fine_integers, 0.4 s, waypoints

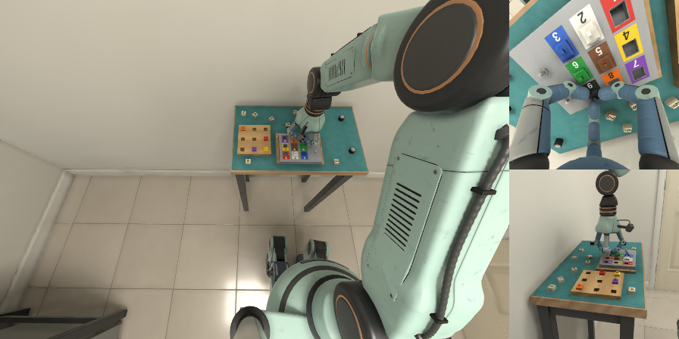R 459 81 823, -1 0 -100, 80 59 -1, 15, tips 0 -16 131, 13 8 131, -13 8 131. Base. Camera 35 216 1429, 41 5 -91, 11 -99 0
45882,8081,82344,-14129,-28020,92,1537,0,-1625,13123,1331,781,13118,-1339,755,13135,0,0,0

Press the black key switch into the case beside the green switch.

45883,8092,83010,-14106,-27994,98,2331,0,-1993,13121,1632,978,13122,-1638,953,13136,2,0,2
